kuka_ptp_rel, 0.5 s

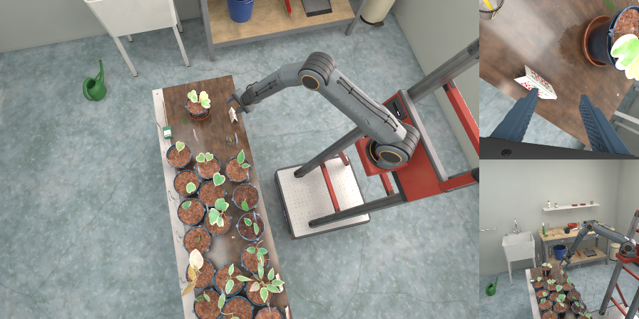R joints 44 61 91 -58 -1 -20, 545 -524 121, 35 -32 -88, 48 -75 46, 64. Torso joints 768. Camera 670 248 1543, -6 -30 -95, -98 22 -1

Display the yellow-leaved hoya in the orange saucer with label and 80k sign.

PTP_REL {A1 -4.71, A2 -1.82, A3 -0.94, A4 25.75, A5 11.91, A6 -35.74}
GRIP(50.3)
